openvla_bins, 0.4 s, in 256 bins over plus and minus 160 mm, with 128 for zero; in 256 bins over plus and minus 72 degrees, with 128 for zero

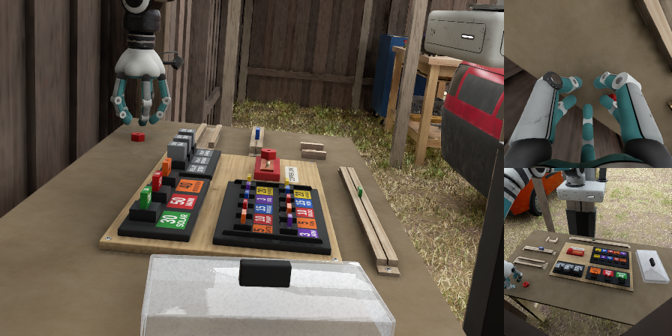R -248 -112 1300, -8 96 26, -19 24 -95, 41, tips 0 -29 147, 27 -9 146, 17 23 146, -17 23 147, -28 -9 146. Base. Camera 1153, 8 -96 -26

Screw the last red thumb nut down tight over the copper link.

133 114 106 130 112 124 67 128 128 128 128 128 128 128 128 128 128 128 128 128 128 128 128 128 128
